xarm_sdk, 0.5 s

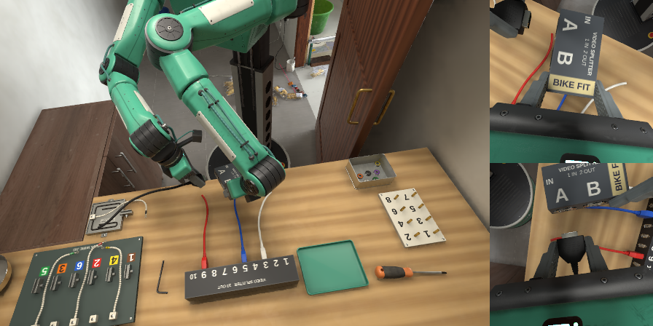R 579 193 190, -20 27 -94, 54 83 13, 39. L 548 312 168, -12 -49 -87, -81 55 -20, 65. Camera 850 552 830, -49 -33 -81, -48 87 -6
right.set_servo_cartesian([578.8, 192.6, 189.8, 172.4, -18.4, 149.3])
right.set_gripper_position(301)
left.set_servo_cartesian([547.9, 312.4, 167.8, -167.3, -27.5, -129.9])
left.set_gripper_position(500)

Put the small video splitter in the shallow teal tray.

right.set_servo_cartesian([564.6, 202.3, 185.2, 172.3, -18.5, 149.2])
right.set_gripper_position(224)
left.set_servo_cartesian([547.9, 312.1, 168.4, -167.3, -27.7, -129.9])
left.set_gripper_position(422)
